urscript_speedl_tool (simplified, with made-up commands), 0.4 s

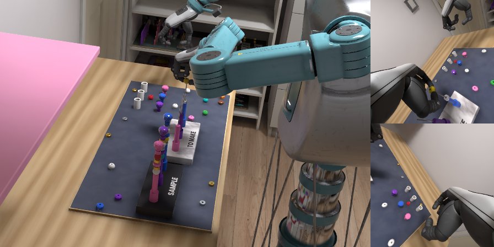R 45 768 1871, 0 100 0, -97 0 -22, 16, tips 17 25 106, 17 69 108, 7 44 74. L 80 771 1602, -4 100 2, 89 4 -45, 5, tips 18 -32 106, 19 -59 108, 6 -45 64. Base. Camera 939, 5 49 87, 99 -10 0

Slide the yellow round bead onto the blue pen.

right: speedl(in_tool([0.000, 0.000, 0.000, 0.00, 0.00, 0.00]), a=5)
right: rq_move(213)
right: set_thumb([0.000, 0.000, 0.000])
right: set_index([0.000, 0.000, 0.000])
right: set_middle([0.000, 0.000, 0.000])
left: speedl(in_tool([0.001, 0.005, 0.082, 0.00, 0.00, 0.00]), a=5)
left: rq_move(252)
left: set_thumb([0.000, 0.000, 0.000])
left: set_index([0.000, 0.000, 0.000])
left: set_middle([0.000, 0.000, 0.000])
set_base([0.000, 0.000, 0.000])
